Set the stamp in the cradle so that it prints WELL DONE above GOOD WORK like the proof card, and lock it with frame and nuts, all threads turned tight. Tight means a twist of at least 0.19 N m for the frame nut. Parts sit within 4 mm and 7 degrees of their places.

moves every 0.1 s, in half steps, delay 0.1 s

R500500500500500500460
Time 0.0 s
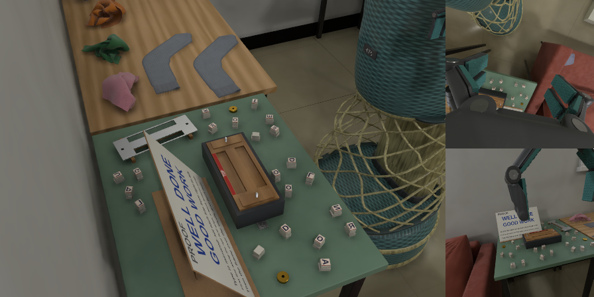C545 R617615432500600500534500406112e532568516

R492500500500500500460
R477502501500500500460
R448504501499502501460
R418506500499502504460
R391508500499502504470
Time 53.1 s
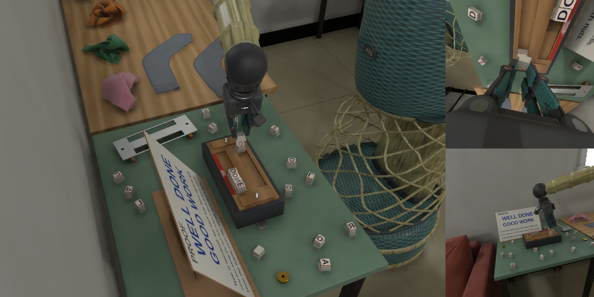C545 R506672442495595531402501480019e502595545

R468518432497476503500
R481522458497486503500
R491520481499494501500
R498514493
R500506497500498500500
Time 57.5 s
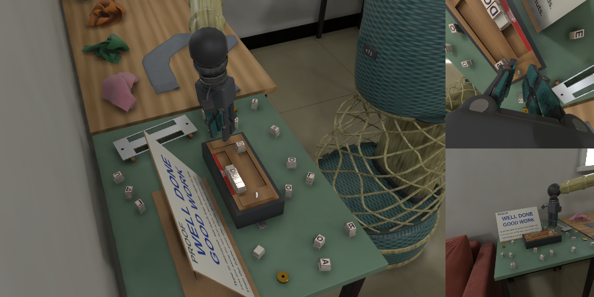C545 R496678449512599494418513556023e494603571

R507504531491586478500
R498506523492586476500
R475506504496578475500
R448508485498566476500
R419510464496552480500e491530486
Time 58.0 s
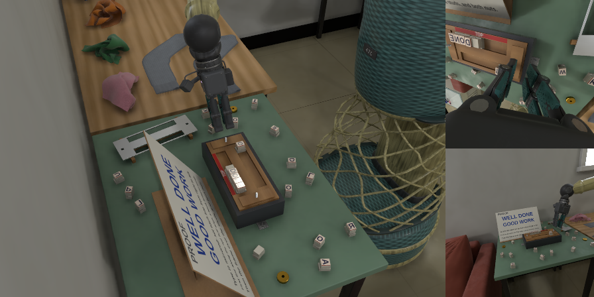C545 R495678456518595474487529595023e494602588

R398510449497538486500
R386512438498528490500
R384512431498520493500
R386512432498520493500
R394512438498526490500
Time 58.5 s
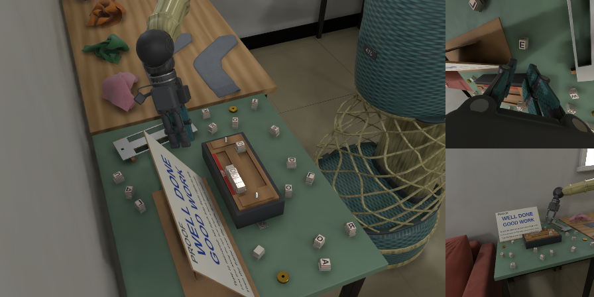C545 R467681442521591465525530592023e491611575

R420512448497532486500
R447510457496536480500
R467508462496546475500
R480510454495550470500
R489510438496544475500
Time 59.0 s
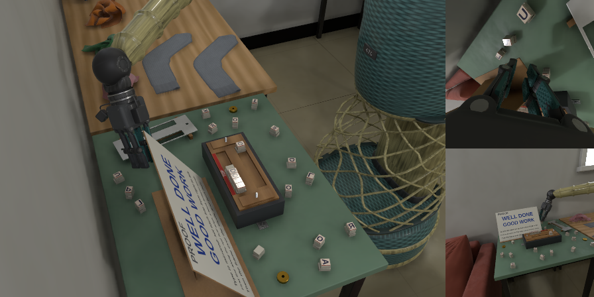C545 R447684428524586456558523578023e492621558

R494510424498532482500
R505508421498514490500
R514512432498502496500
R512514454499498499500
R506516479
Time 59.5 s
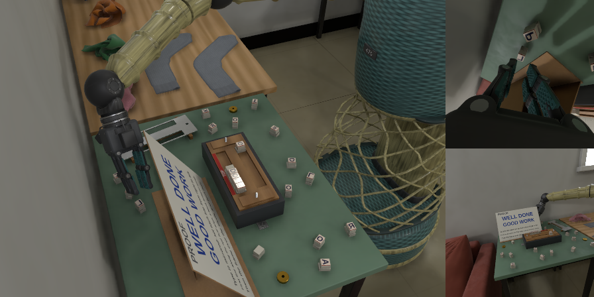C545 R447687410527581448578513561023e495628540

R503510494
R501504499
hold
hold
hold
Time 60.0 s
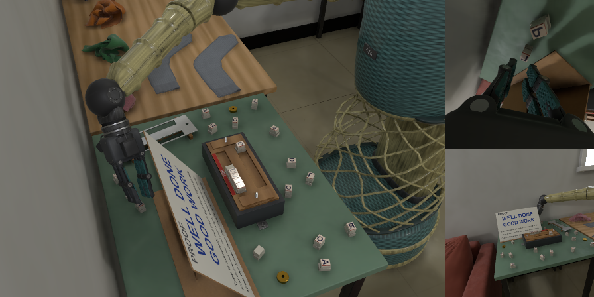C545 R447690407527581448578513562023e496630537

hold
hold
R504508498499498501500
R506516497497498500500
R503522497
R497522497
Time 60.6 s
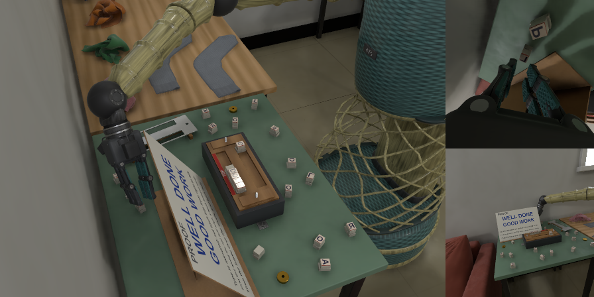C545 R448692407527581448577514562023e496631538

R499518499
R500510497
R501504499
hold
hold
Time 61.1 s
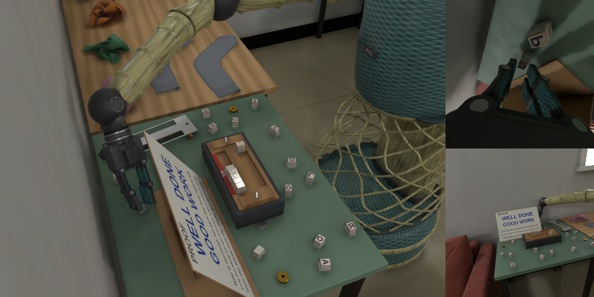C545 R448696406527581447577514562023e496634537

R500498500500500500477
hold
R500500500
hold
hold
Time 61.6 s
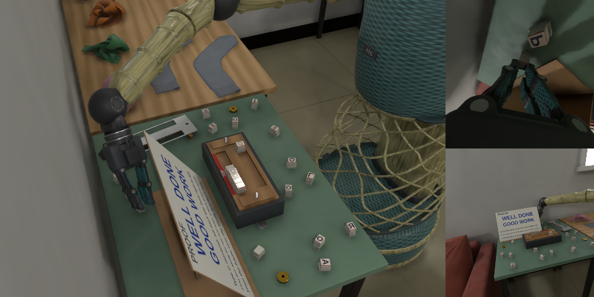C545 R448695406527580447577514562015e496634537

hold
R500486500
R499470504
R492450523500498500500
R486440544499496501500
R479450570
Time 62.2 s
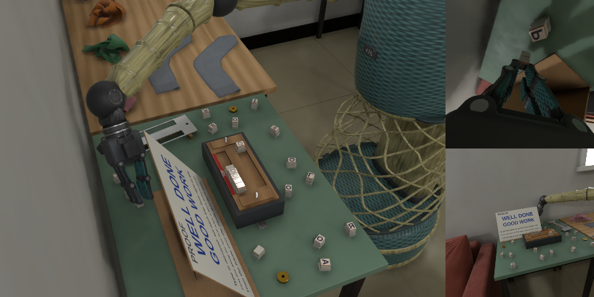C545 R447690408527581448577514562015e496630539

R479470587
R488488587500502497500
R502500578501502499500
R528504561
R554502547500496500500
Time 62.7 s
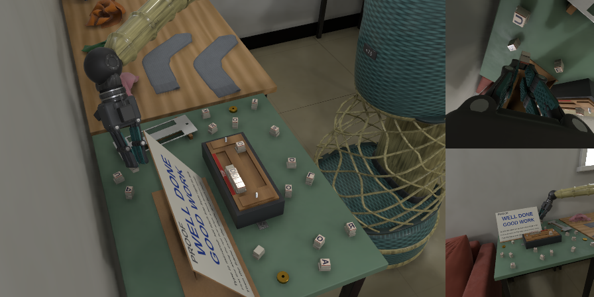C545 R444683429527580447577515562015e491624562

R582502538499494501500
R599502534499494501500
R592500533
R568500533
R530504533503500497500
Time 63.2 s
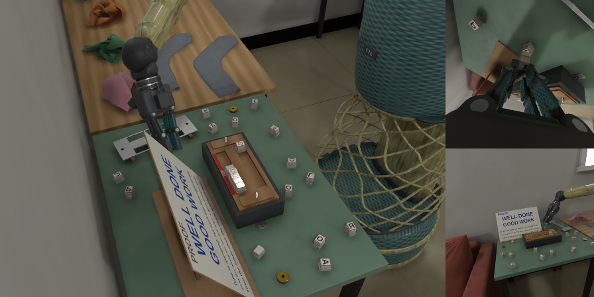C545 R465683440527580447575518564015e490617582

R494506533505504494500
R470510527507510490500
R458516519508512488500
R465524506508510491500
R478532491508506494500
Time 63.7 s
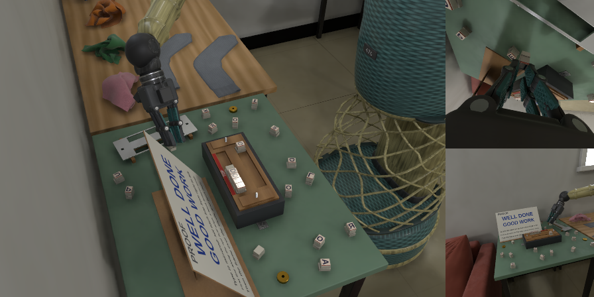C545 R463685448529581449579509560015e490617588

R491532489
R500526494
R500514500
hold
hold
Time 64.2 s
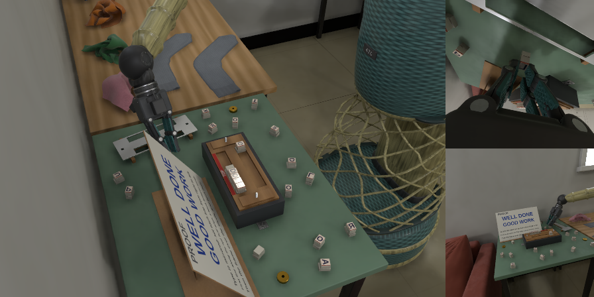C545 R460693447530582451581505558015e489621583

hold
hold
hold
hold
R496508502503500494500
R494514503505500488500
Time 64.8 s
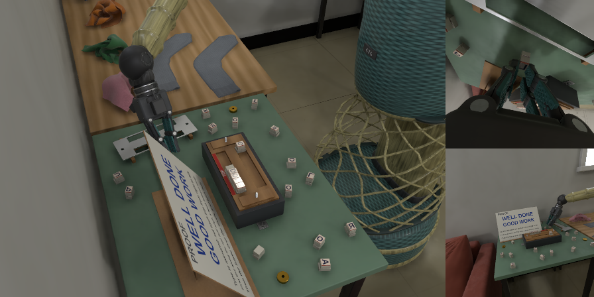C545 R460693447530582451581505558015e489621583

R496516502
R500510500
R503504500
R501504499
hold
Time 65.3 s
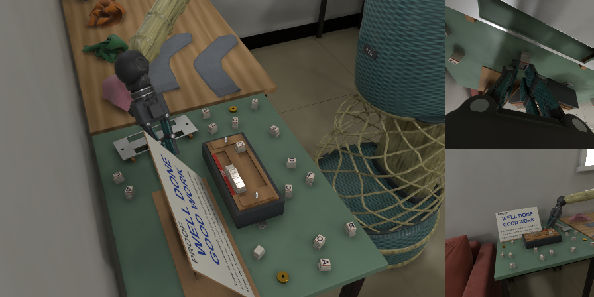C545 R460695448534581453581500558015e489624581

hold
R500502500500500500510
hold
hold
R501498499
hold
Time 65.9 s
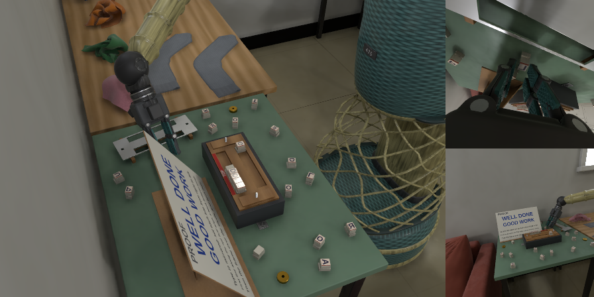C545 R460696448534581453581499558025e489624581

hold
hold
R500486500501498501500
R501474501502490504500
R503470503502474513500
R503478503506456520500
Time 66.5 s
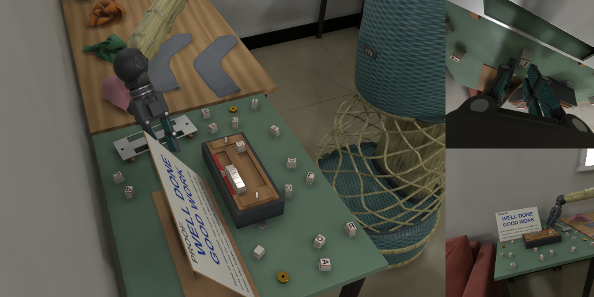C545 R459694448534582454580500559025e489622581

R503486503508442524500
R503492503508432524500
R503498506509426519500
R503500506510424515500
R504500504509424511500
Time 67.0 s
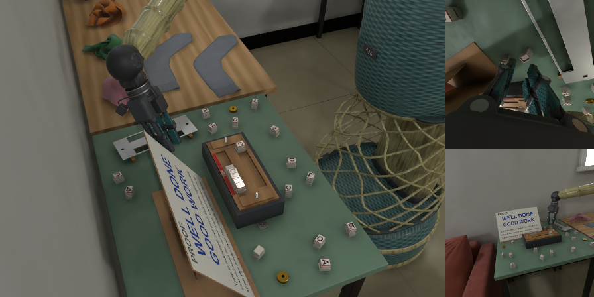C545 R460689449536591480534508594025e490619568

R504498504510424507500
R503496506510426501500
R502496504508430497500
R502500504508442494500
R503504503508456494500
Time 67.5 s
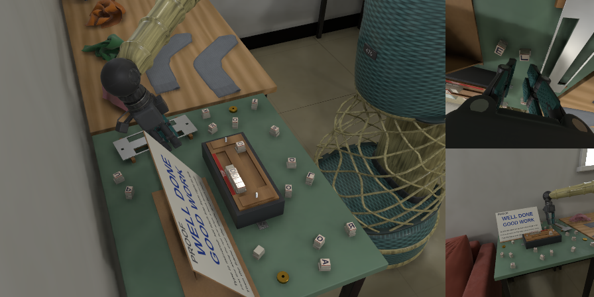C545 R461689450536593512464501593025e494619550

R501510501504472496500
R501512501503484497500
R500508503
R500504500
hold
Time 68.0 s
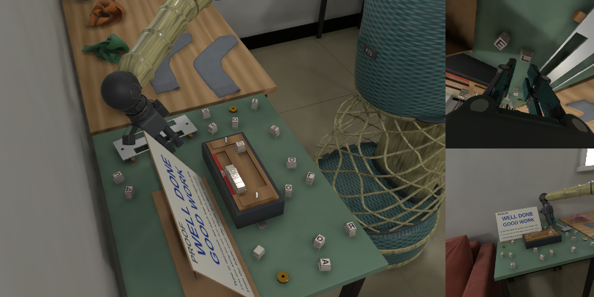C545 R461691451535591524443500582025e496621543

hold
hold
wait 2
R500506503
R499512504501500499500
R497518503
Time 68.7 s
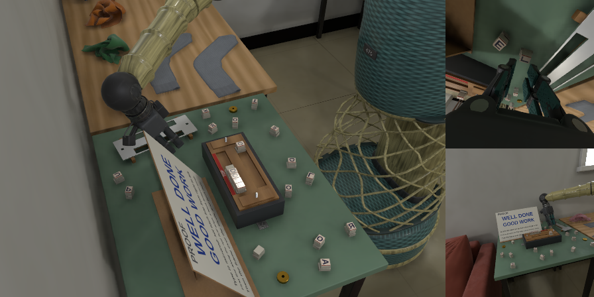C545 R461691451535591524443500582025e495621543

R500520500
R500516500
R500508500
hold
R501500499500500500475
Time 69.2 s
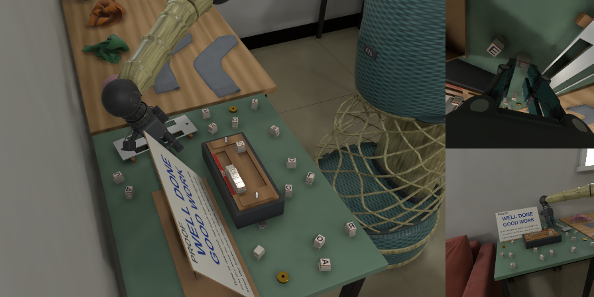C545 R461696452535590525443500582025e495624542

hold
hold
R501500501
hold
R500500500
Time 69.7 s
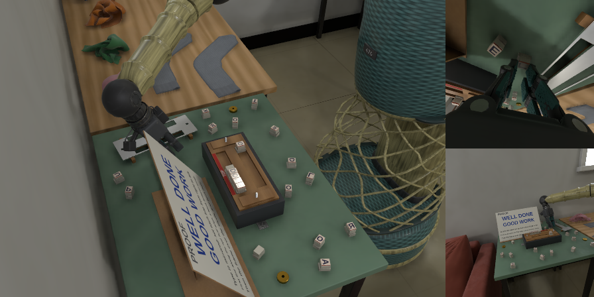C545 R461696452535590525443500582019e495624542

hold
hold
R500484500
R500464500500498500500
R504434498
R507408498500496500500
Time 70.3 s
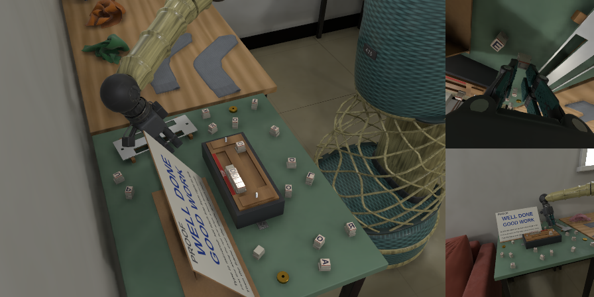C545 R461690451535590525442500582019e495622543

R508392497499490501500
R514390494497486500500e520424494
R522408488496480502500e522426491
R530434482496470504500
R544468476493456505500
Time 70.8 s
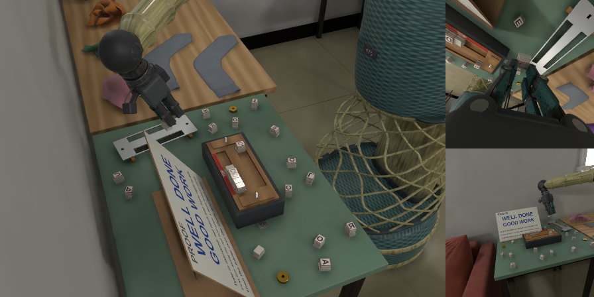C545 R464665450531591526434501575019e499605542

R554494471493444505500
R561518469496438504500
R564532466497436503500
R564538466500436503500
R561536466503436503500
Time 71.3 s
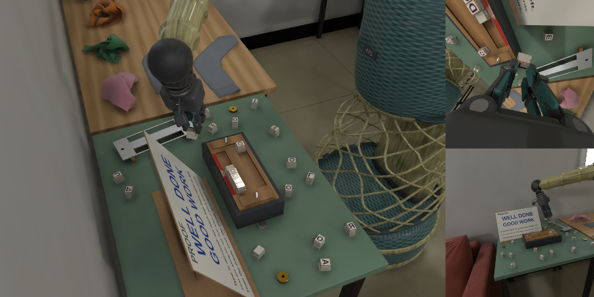C545 R481666441509594534403500525019e502599539

R560532468506440503500
R557526471507444501500
R547518476508452500500
R537512480507464498500
R522512488504478498500
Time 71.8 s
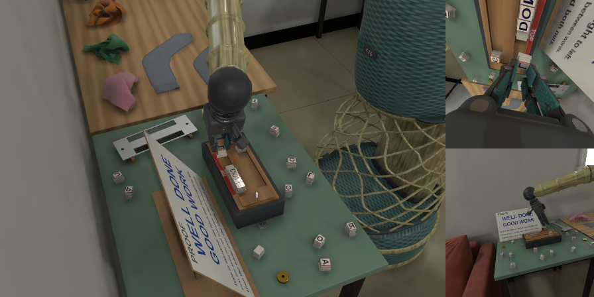C545 R496673433488591539404500473019e507599529

R510514495501490501500
R504510498500496500500
hold
R500500500500500500500
hold
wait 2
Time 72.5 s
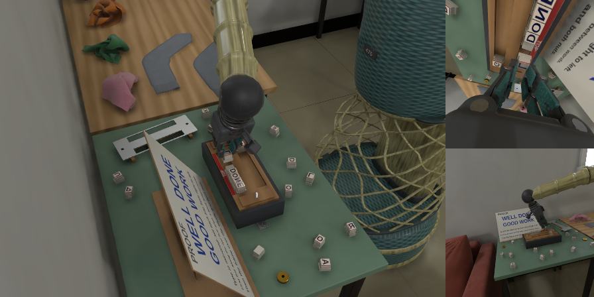C545 R498676432485591539406500465019e507599527

hold
R503508500500502503500
R504516498
R503518497
R501518499
R501516499
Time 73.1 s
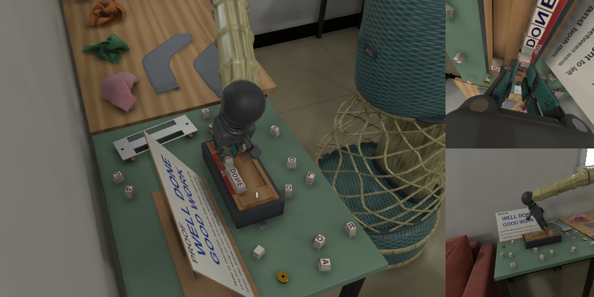C545 R498679431485590540406499466019e508600526

R501514499
R500510497
R501506496
R501506499
R500504500
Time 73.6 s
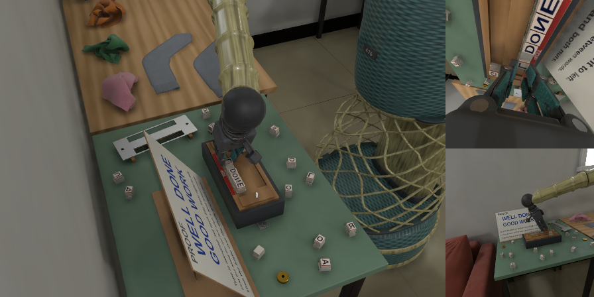C545 R499682431485590540406499466019e507602525

R500502500
hold
hold
R500500500500502500510
R500500500500502500507
hold
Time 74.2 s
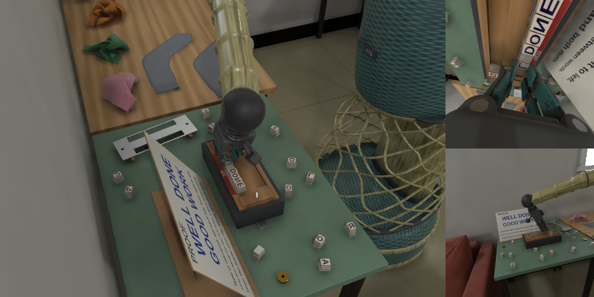C545 R498683431485590540406499467024e507603525

hold
hold
hold
R503486500
R506470500500498500500
R514458499500492500500
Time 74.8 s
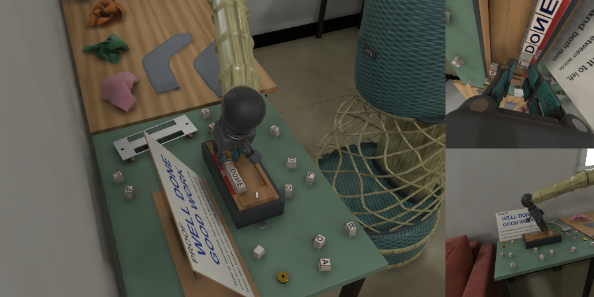C545 R499681431485590540406499467026e507602525

R528458499499488499500
R548478498497480497500
R568502497497470497500
R585520497499462499500
R596528496499458499500e504502490
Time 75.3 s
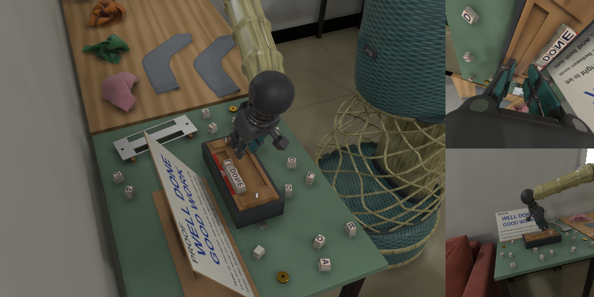C545 R512675430479591534414499448026e509596527

R602532496499456499500e506506481
R602532496500456500500e510502477
R596530496503460500500e515502473
R586528495503464500500e516502471
R568526497501470501500e513504474
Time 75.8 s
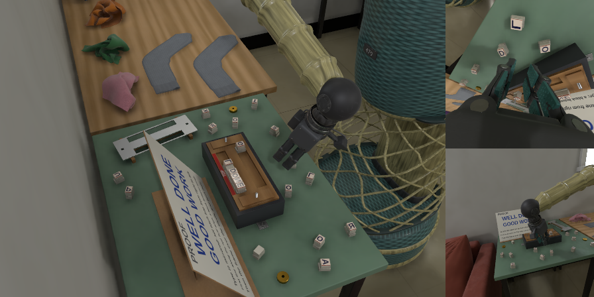C545 R539684429466591523442500419026e511596521

R552524499501476501500
R531522499503486500500
R514518499501494499500
R506510500
R501504501
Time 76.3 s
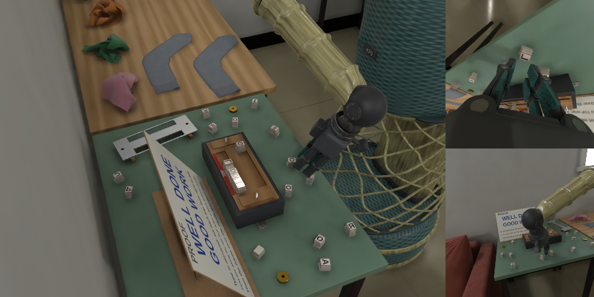C545 R549690428462591519456500410026e514598516

hold
hold
hold
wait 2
R500506497500502503500
R498512496502504504500
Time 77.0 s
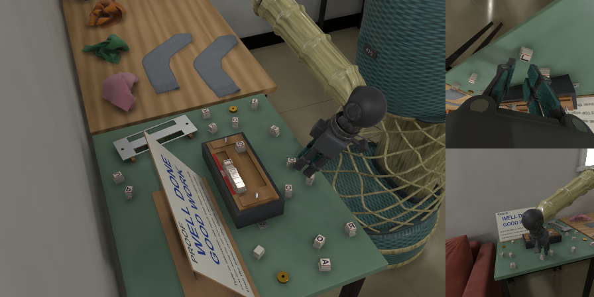C545 R549690428462591519455500411026e514598516

R498518496
R499522499
R500518500
R503510500
R503504500
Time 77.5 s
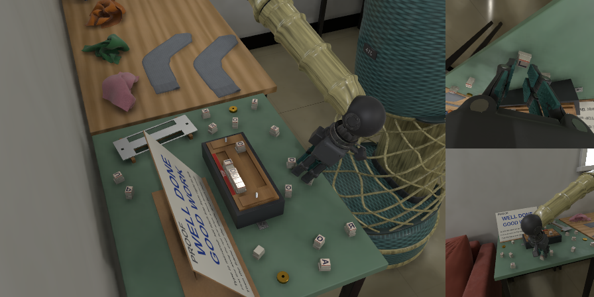C545 R548695428461590520454500411026e515600513

hold
R499500501500500500474
hold
R500500500
hold
hold
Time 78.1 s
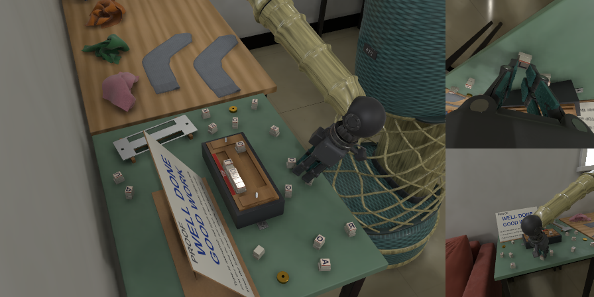C545 R548695428461590520454500411019e515600513

hold
R499488499
R494474500500502500500
R478456504499510499500
R459444506499518499500
R435442511497526497500
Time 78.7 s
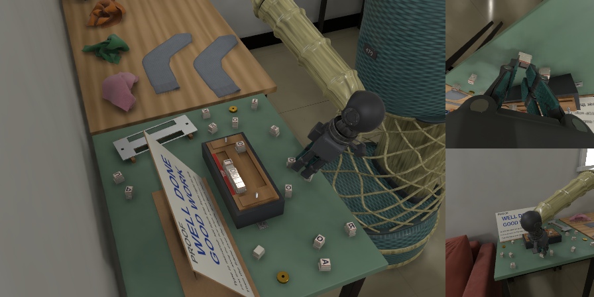C545 R547692428462590521453500412019e514598515

R417446513497534497500
R406452514500538497500
R404458512500538497500e483500533
R404464512500538500500e484502532
R403468514501540501500
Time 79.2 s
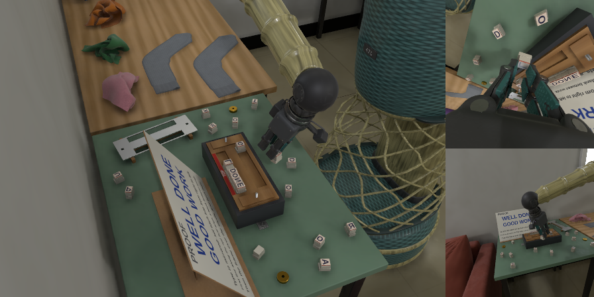C545 R524676431473592530426501432019e509594527

R409476513501538501500
R418490512501534501500
R434506510502526504500
R452518508502518504500
R475522504501510501500
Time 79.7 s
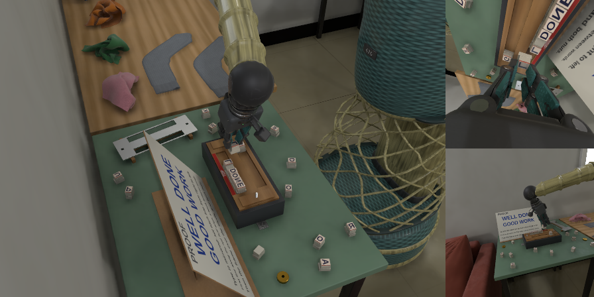C545 R502671435484591538409501459019e507596531

R490518502
R499512501
R501504499
hold
hold
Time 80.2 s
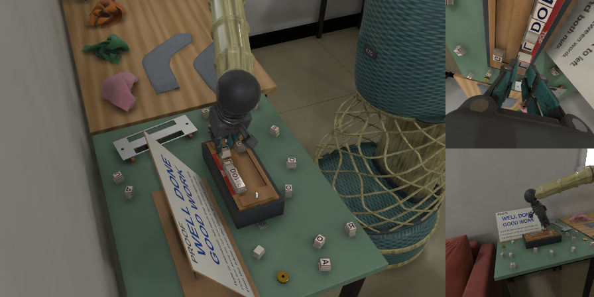C545 R497675436486591540406500465019e506598530

hold
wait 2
R501508501501502501500
R500516503503504503500
R501520501
R501518499
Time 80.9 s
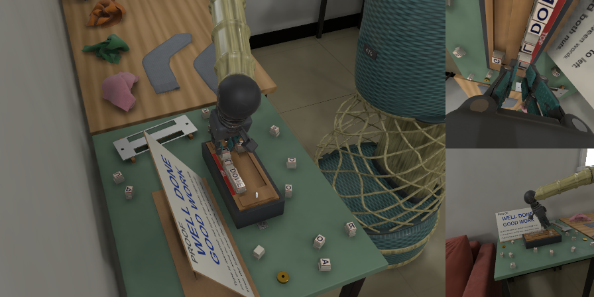C545 R497678436485590541406500467019e506599529

R501514499
R500512500
R500510497
R501508496
R501506499
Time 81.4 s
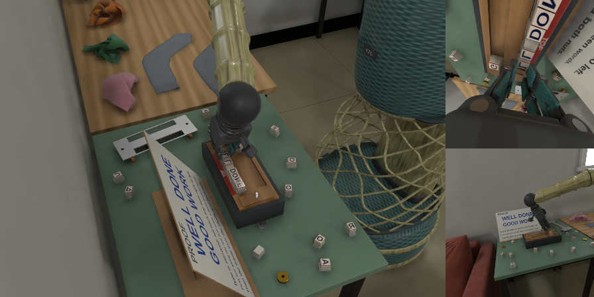C545 R497682435485590541406500467019e506601529

R500504500
R500502500
hold
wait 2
R500500500500500500510
R500500500500500500507
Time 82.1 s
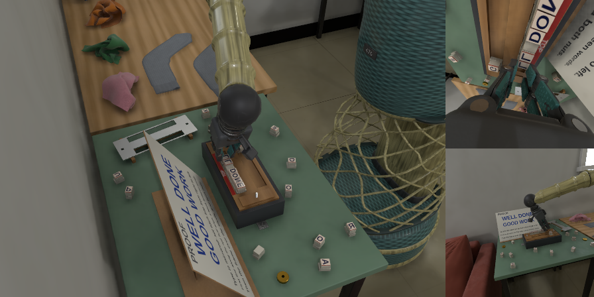C545 R497682435485590541406500467019e506602528

hold
hold
hold
hold
R500484500
R499466501497500500500
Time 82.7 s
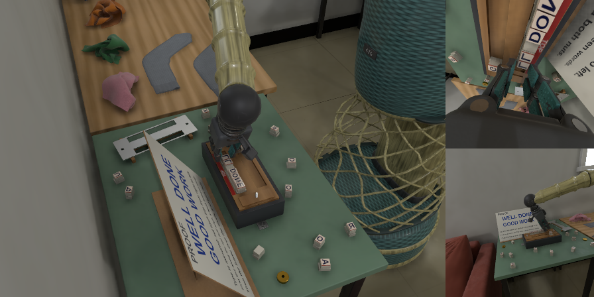C545 R497682435485590541406500467026e506602528

R496440504493502499500
R490418507490504499500
R483404512482504499500
R477402516474506498500
R464416518469510496500e479480584
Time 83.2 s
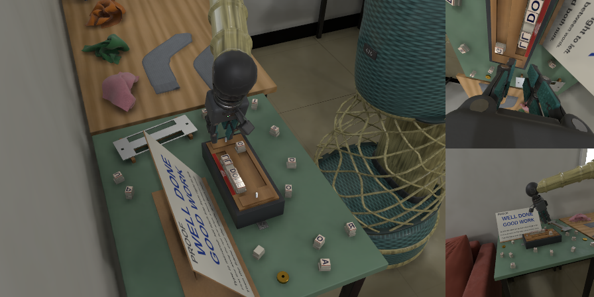C545 R495665437486593533405497469026e506593536

R455440516464512494500
R448466515460512493500
R442480512459512492500
R440492509457514490500
R438504508457514490500
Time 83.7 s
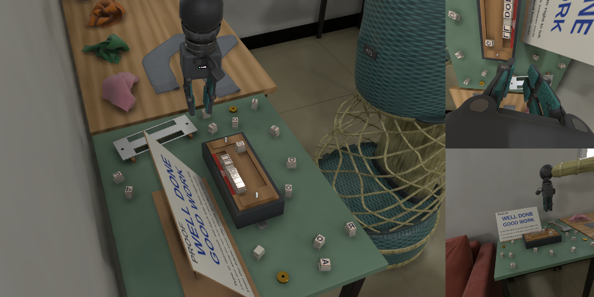C545 R484650441492600504402493479026e499593560

R438512508459512489500
R437516507459512489500
R436520504459512489500
R438526502460512487500
R442534501463510487500
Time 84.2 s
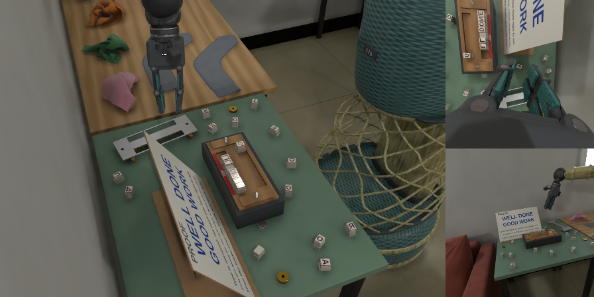C545 R466652443500594466400498494026e492608581

R450540498466508487500
R464550491476506491500
R480558487486504495500
R503566479499500501500
R520572475512496505500
